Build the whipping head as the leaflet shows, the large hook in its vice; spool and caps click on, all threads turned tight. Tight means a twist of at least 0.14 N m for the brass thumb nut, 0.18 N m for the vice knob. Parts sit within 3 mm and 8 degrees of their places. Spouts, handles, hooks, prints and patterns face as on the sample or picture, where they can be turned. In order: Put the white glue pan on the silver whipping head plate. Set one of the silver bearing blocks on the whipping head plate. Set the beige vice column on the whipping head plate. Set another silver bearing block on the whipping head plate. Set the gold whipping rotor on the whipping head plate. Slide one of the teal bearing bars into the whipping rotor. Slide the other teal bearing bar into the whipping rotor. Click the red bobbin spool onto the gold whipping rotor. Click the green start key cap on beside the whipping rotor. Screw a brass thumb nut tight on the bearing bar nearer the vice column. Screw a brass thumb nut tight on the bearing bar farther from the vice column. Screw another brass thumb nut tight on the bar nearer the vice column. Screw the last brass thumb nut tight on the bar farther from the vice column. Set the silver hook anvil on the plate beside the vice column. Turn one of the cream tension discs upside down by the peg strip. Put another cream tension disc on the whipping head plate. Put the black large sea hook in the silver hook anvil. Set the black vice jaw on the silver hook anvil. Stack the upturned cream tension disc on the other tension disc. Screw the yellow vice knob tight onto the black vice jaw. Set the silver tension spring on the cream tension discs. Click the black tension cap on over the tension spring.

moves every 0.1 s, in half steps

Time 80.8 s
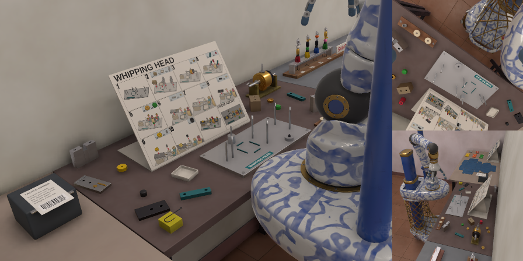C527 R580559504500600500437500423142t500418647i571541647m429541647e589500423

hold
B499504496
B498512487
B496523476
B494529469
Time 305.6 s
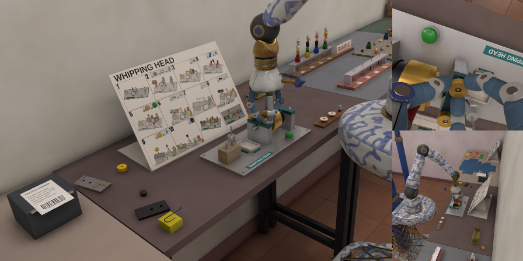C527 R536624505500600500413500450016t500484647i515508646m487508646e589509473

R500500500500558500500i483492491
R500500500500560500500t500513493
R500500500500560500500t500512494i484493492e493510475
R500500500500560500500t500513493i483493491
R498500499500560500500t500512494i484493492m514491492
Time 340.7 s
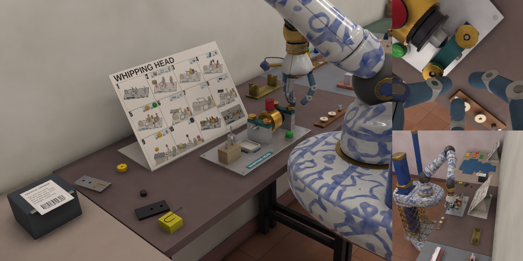C527 R562624529500600500554500584024t500486643i520511646m480512646e529521466

R496500453498496499500t500488504
R471500477500478500500t500490503
R459500499500464500500t500498501
R467502505500472500500t500501500
R487506503t500503499
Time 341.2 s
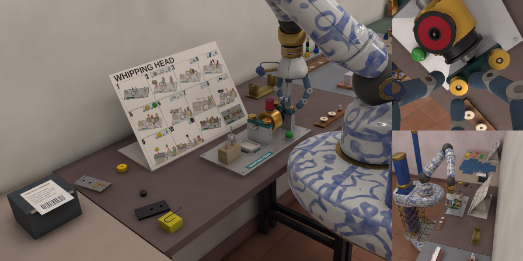C527 R556624524500600500539500592032t500475647i520512646m480512646e530519459

hold
Rt500501500
hold
Ri500501501
R500500500498504499500
R496498505498520499500
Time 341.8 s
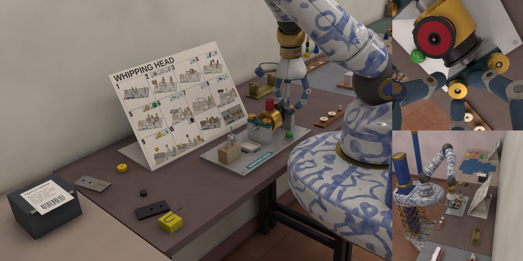C527 R555624524500600500539500592030t500477647i520511646m480512646e530519460

R496494513500534500500
R499494533500528500500i500501500
R504498547e487522538
R507500550
R510502540
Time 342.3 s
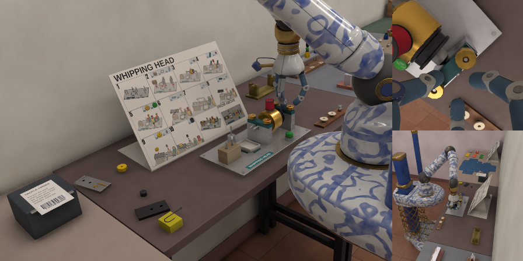C527 R555623532500600499554501584032t500474648i520512647m480512646e527524466

R521500514t500504499
R527500487t500501499
R530500461
R525500447
R510500443t500493503
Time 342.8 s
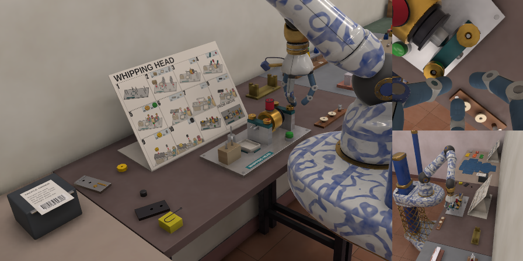C527 R562624529500600500554500584025t500485643i520512647m480512646e530521466

R494500453t500489505e497494460
R480500482t500492503
R472500513t500499500
R470498539t500502499
R477500554
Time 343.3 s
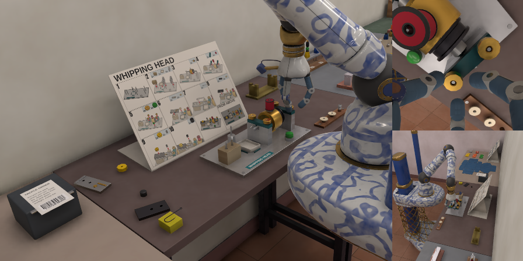C527 R557623526500600500554500584033t500473648i520512647m480512646e528522462

R489500555
R506502545t500508498
R520500516t500506498
R528500487t500501500
R530500461e506486479
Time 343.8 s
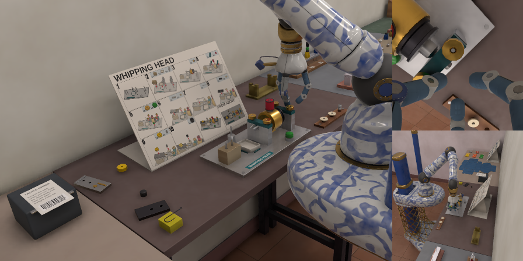C527 R559624533500600500554500584030t500478646i520512647m480512646e529523469

R525500447
R510500443t500493502
R494500453t500489504
R480500482t500492503
R473498513t500499500
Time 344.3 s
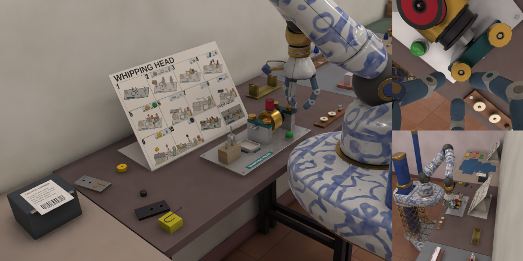C527 R560624523500600500554500584032t500475647i520512647m480512646e529520460

R470498539
R475500553t500502499
R489500555t500504499
R506502545t500508498
R520500516t500506498e500506521
